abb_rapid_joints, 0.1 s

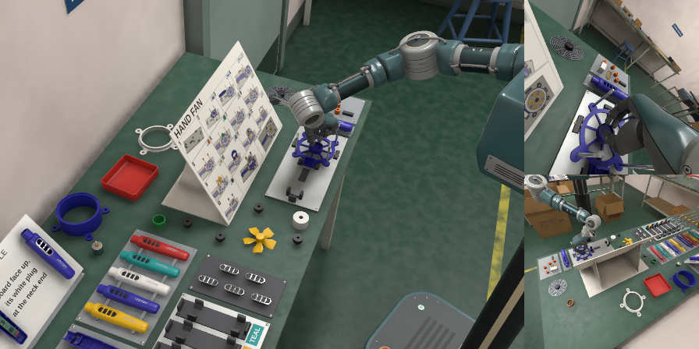R joints 71 2 -100 61 58 -104 145, 562 -1 794, -4 -2 -100, 14 -99 1, 10, tips 16 36 122, 23 61 124, 6 61 124, -10 40 64, -21 39 58. Torso joints 707. Base. Camera -100 1110 1963, 42 -55 -72, -76 -64 5
MoveAbsJ [71.2,1.7,-100.4,60.8,58.4,-104.1,144.8], vmax, fine, tool0;
g_MoveTo 10.0;
Set_thumb [15.5,35.9,122.3];
Set_index [22.9,60.9,124.2];
Set_middle [6.2,61.0,123.7];
Set_ring [-9.7,40.1,64.3];
Set_little [-21.0,38.8,57.9];
Set_torso [707.1];
Set_base [0.0,0.0,0.0];

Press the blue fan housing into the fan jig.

MoveAbsJ [71.1,2.7,-100.2,62.8,58.0,-103.7,146.1], vmax, fine, tool0;
g_MoveTo 15.2;
Set_thumb [15.0,32.8,123.6];
Set_index [23.5,62.2,124.7];
Set_middle [6.2,62.0,124.2];
Set_ring [-9.7,40.3,65.6];
Set_little [-21.1,39.0,59.3];
